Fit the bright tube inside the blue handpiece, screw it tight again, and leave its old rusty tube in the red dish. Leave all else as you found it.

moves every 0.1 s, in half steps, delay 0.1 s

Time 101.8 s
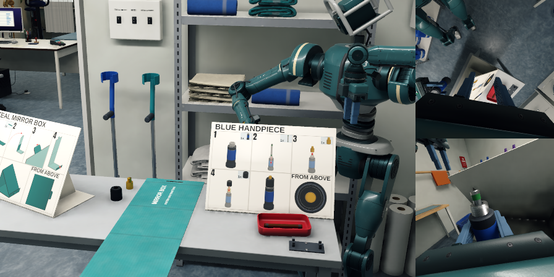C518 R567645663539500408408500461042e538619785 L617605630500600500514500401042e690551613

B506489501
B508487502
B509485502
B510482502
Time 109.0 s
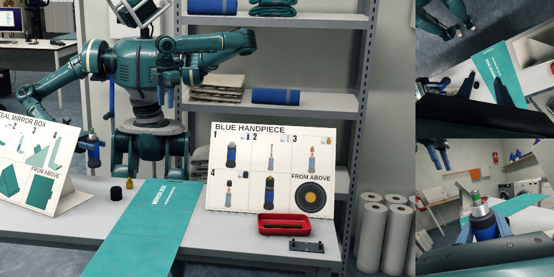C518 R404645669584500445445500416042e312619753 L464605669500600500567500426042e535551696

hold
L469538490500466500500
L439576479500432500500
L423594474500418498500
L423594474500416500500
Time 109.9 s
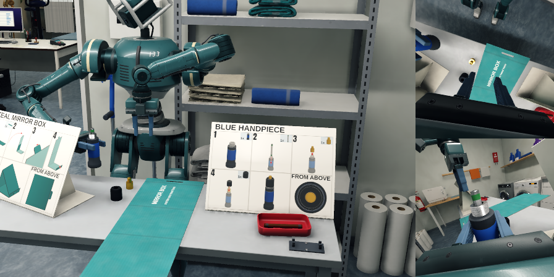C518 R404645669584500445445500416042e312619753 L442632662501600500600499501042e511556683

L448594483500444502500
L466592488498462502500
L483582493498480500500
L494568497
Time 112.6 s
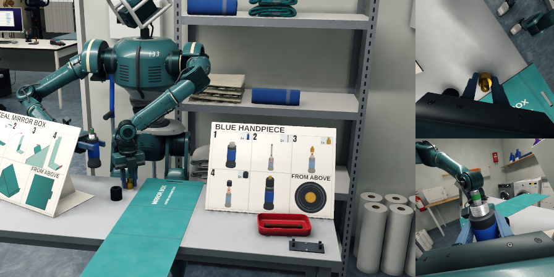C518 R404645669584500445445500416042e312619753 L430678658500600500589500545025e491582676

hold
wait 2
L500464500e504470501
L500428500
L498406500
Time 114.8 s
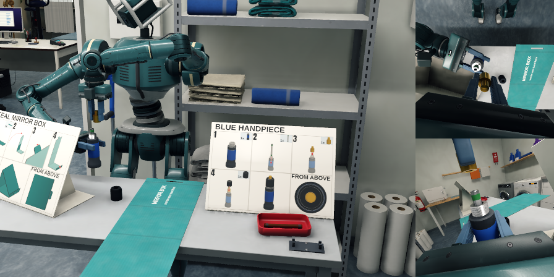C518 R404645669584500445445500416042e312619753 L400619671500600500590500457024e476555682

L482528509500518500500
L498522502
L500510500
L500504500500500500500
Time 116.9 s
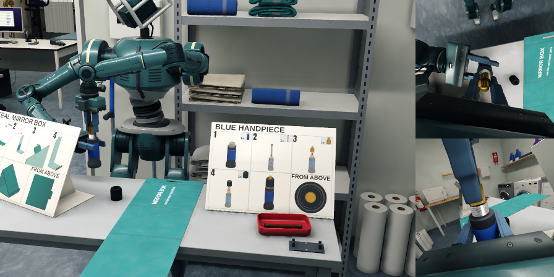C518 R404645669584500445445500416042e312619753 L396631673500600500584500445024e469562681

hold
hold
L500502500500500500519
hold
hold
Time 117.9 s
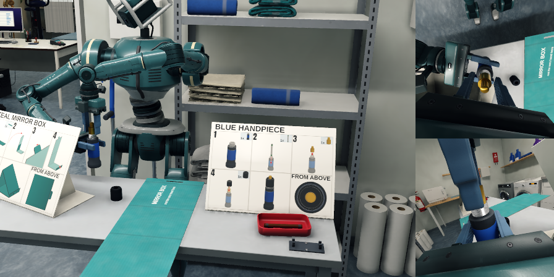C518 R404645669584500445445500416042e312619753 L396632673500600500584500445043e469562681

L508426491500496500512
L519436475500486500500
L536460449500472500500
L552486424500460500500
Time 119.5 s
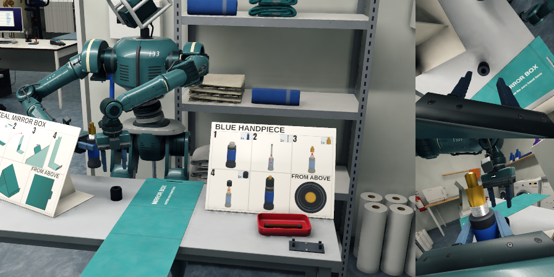C518 R404645669584500445445500416042e312619753 L422655637500600501593500537055e482578676

L505526495498492500500
L502512498500496500500
L500504498
hold
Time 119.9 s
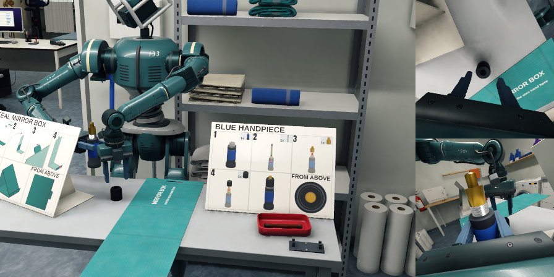C518 R404645669584500445445500416042e312619753 L423662635500600500590499545055e481582676

hold
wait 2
L498522500
L496542499
L496550501
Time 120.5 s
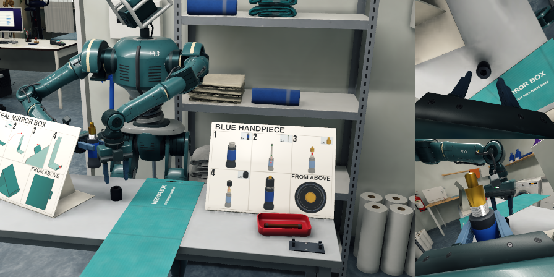C518 R404645669584500445445500416042e312619753 L423665635500600501590500545055e479585677

L498544500
L500542502
L500538500
L500524500
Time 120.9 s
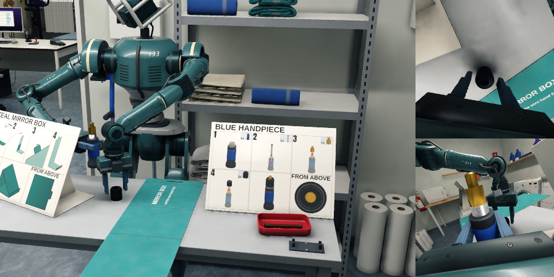C518 R404645669584500445445500416042e312619753 L422675635500600501590500545055e477591678

hold
L500500500
L500500500498500500460
L500500500498500500460
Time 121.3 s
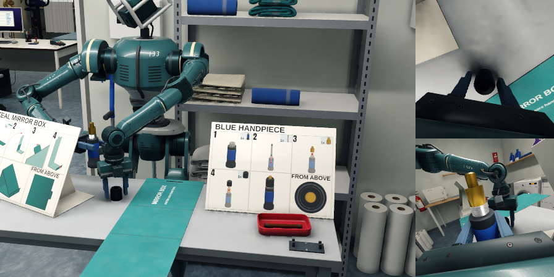C518 R404645669584500445445500416042e312619753 L422677635500600501590500545055e476592678

L500498500500500500460
L500498500500500500460
L500500502500500500461
hold
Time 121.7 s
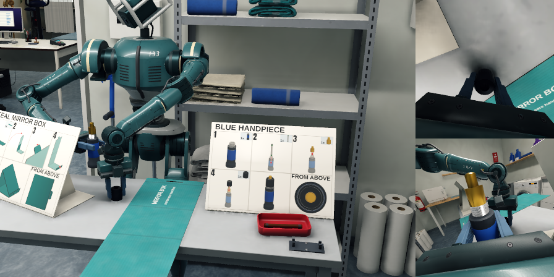C518 R404645669584500445445500416042e312619753 L422677635500600500590500545038e476592678

hold
hold
L500460500
L500422500e518440493
L497398504
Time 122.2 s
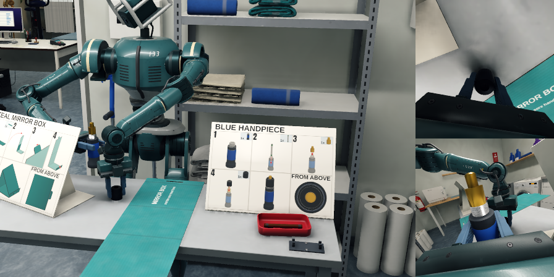C518 R404645669584500445445500416042e312619753 L422675635500600500590500544038e477590677

L494396511
L487388518
L484384521
L483380525
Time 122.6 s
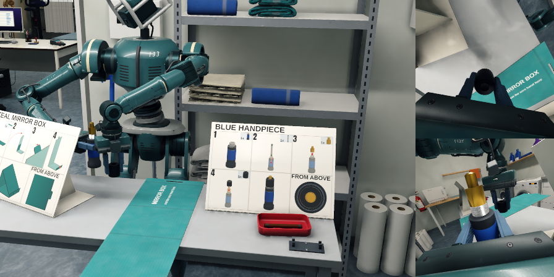C518 R404645669584500445445500416042e312619753 L421652637500600500589500545038e481575677

L483382527502498500500
L481388529502496500500
L478400533500492500500
L470420543500482500500
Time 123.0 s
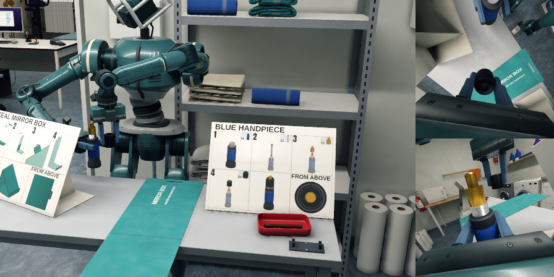C518 R404645669584500445445500416042e312619753 L416625643500600500588500547038e482559680

L462440554500468500500
L453466567500454500500
L448484576502444500500
L444496583502438500500
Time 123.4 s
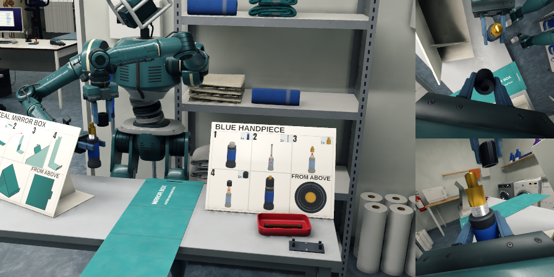C518 R404645669584500445445500416042e312619753 L408614656500600500573500568038e477551683

L445500581500436500500
L453510569500448500500
L467520549500462500500
L483532525502480500500
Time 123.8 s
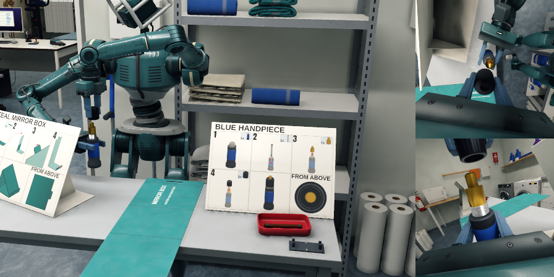C518 R404645669584500445445500416042e312619753 L398615670500600500543500590038e471548687

L495534507
L500526500
L502512500
hold
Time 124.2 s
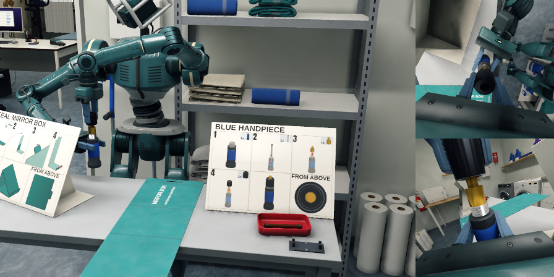C518 R404645669584500445445500416042e312619753 L396622673500600501535499594038e468550687

L500500500
hold
L500500500
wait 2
L498504500
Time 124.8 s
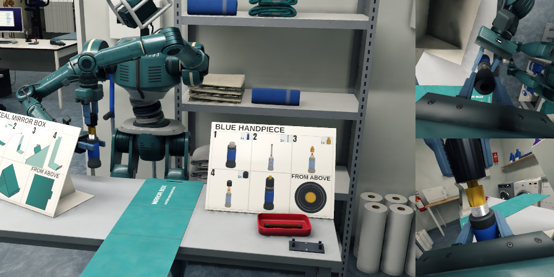C518 R404645669584500445445500416042e312619753 L396622673500600500535500594038e468550687

L498510502
L498514502
L500514502
L500512500
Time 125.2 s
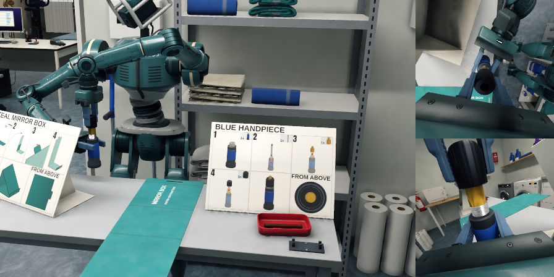C518 R404645669584500445445500416042e312619753 L396624673500600500535500594038e468551686

L500510500
L500506500
hold
hold
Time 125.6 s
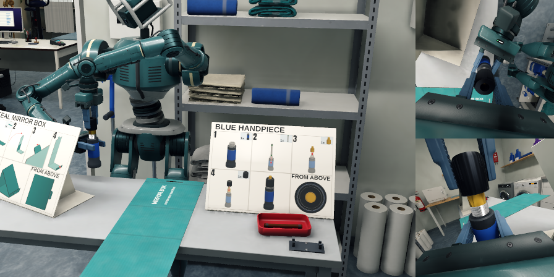C518 R404645669584500445445500416042e312619753 L396626673500600501535499594038e467552686

hold
L500508500
L500516500
L500522502
L500520502
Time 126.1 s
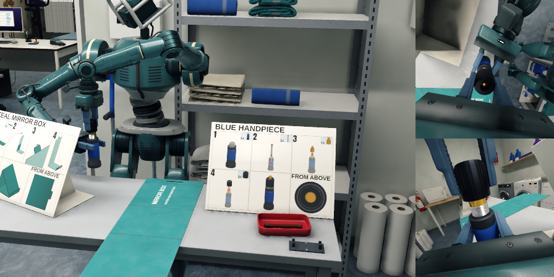C518 R404645669584500445445500416042e312619753 L396629673500600500535500594038e467553686

L500520502500498500500
L502520500
hold
L502512500
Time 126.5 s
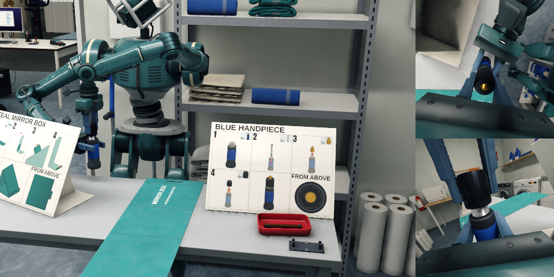C518 R404646669584501445445500416042e312619753 L395631673500600500535500594038e466554685

hold
hold
L502500502
L502490502
L500482502
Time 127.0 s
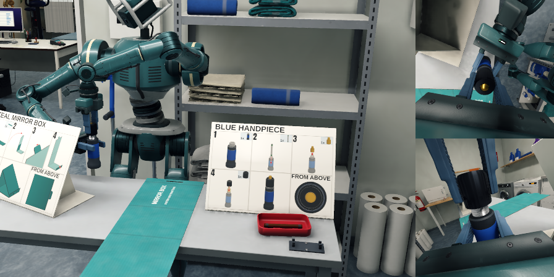C518 R404645669584500445445500416042e312619753 L396630673500600500535500594038e466554685

L500478500
L500474500
L500474500
L500474500
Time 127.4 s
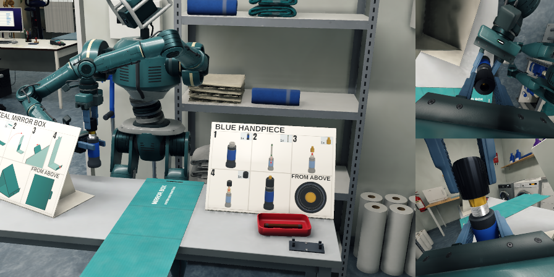C518 R404644669584500445445500416042e312619753 L396625673500600501535500594038e467551686

L500478500
L500486500
L500492500
hold
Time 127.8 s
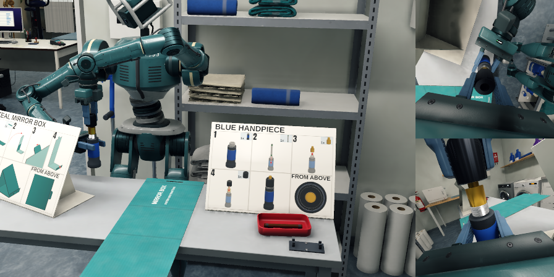C518 R404645669584500445445500416042e312619753 L396622673500600500534500594038e468550687

hold
hold
L502506502e497494504
L502514502e498498502
L500516502
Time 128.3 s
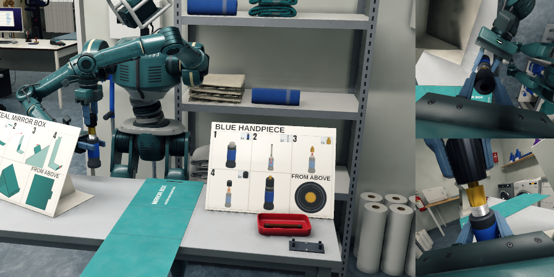C518 R404645669584500445445500416042e312619753 L396623673500600500535500594038e467549687

L500516502
L500510500
hold
hold
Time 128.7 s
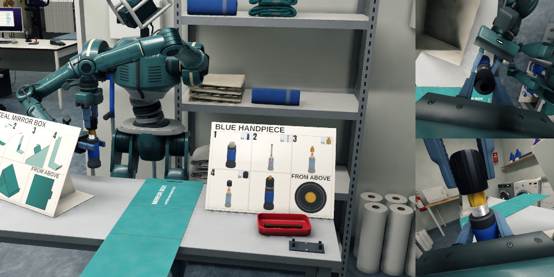C518 R404645669584500445445500416042e312619753 L396625673500600500535500594038e467551687

hold
L500508500
L500516502
L500520502
L500520500
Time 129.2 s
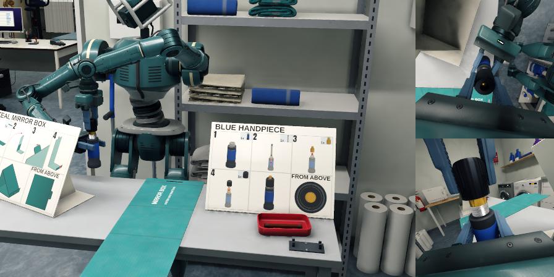C518 R404645669584500445445500416042e312619753 L395628673500600501535499594038e467552686

L500520500
L500518500
L502512502
L502510502
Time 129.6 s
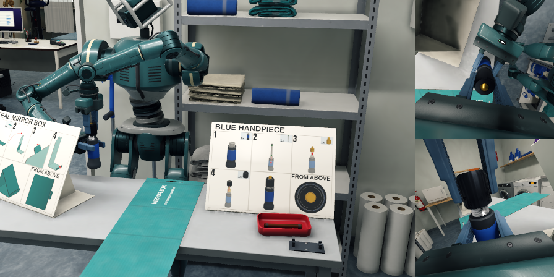C518 R403646669584501445445500416042e312619753 L395631673500600500535500594038e466553686

hold
hold
L502508500500544500500
L502508500500588500500
L502510502500608502500
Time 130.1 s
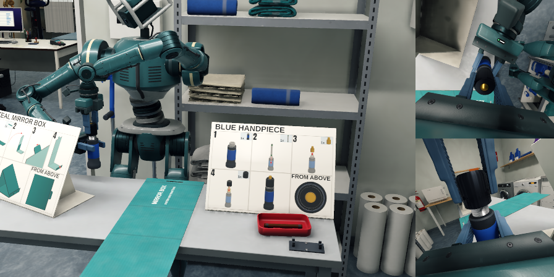C518 R403645669584501445445500416042e312619753 L396631673500600500545500589038e466554685

L502504502502610502500
L502502502500610500500
L500502500500610502500
L500502500500610502500
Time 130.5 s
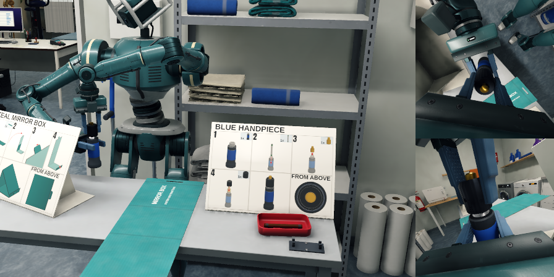C518 R404645669584500445445499416042e312619753 L396632673501600500597499523038e468560682

L500502500500610502500
L500500500500610502500
L500500500500608502500
L500500500502608502500
